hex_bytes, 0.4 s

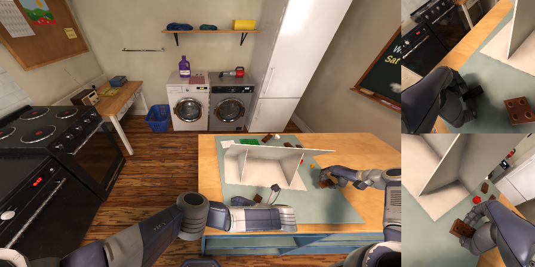R 614 610 332, -1 100 0, -21 0 98, 25, tips 14 27 124, 23 67 125, 5 67 125, -10 42 56, -22 42 51. L 190 686 248, 9 98 18, 88 0 -47, 7, tips 17 -30 106, 18 -61 108, 6 -43 74, -10 -40 66, -21 -39 59. Base. Camera 1554, 0 66 75, 100 0 0

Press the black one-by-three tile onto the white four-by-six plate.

800800800800800800E3E8007F480C800800800800800800800800800800800800800800800800800800F838037E07F87FF8287F180180B7F28008008007FD8007F4800800800
